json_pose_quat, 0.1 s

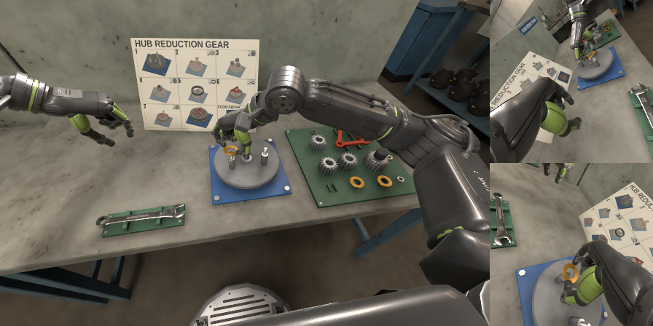R 458 -31 107, -8 10 -99, 70 71 1, 21, tips 17 21 107, 17 70 108, 6 44 65, -10 42 57, -21 41 52. L 481 225 172, 6 -16 -98, -35 92 -18, 17, tips 15 -24 124, 15 -69 125, 6 -44 75, -10 -40 66, -22 -39 60. Base. Head -9 50. Camera 99 -11 487, 63 -10 -77, -16 -99 0
{"right": {"position": [0.458, -0.031, 0.107], "rotation": [0.056, -0.378, -0.924, -0.029], "gripper": 0.021, "thumb": [0.017, 0.021, 0.107], "index": [0.017, 0.070, 0.108], "middle": [0.006, 0.044, 0.065], "ring": [-0.010, 0.042, 0.057], "little": [-0.021, 0.041, 0.052]}, "left": {"position": [0.481, 0.225, 0.172], "rotation": [0.015, -0.178, 0.980, -0.087], "gripper": 0.017, "thumb": [0.015, -0.024, 0.124], "index": [0.015, -0.069, 0.125], "middle": [0.006, -0.044, 0.075], "ring": [-0.010, -0.040, 0.066], "little": [-0.022, -0.039, 0.060]}, "base": [0.000, 0.000, 0.000], "head": [-0.157, 0.874]}

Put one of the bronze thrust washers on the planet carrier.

{"right": {"position": [0.458, -0.031, 0.082], "gripper": 0.006, "thumb": [0.017, 0.024, 0.106], "index": [0.018, 0.065, 0.106], "middle": [0.006, 0.044, 0.064], "ring": [-0.010, 0.041, 0.057], "little": [-0.021, 0.040, 0.053]}, "left": {"rotation": [0.015, -0.178, 0.980, -0.086], "middle": [0.006, -0.044, 0.074], "little": [-0.021, -0.039, 0.059]}}
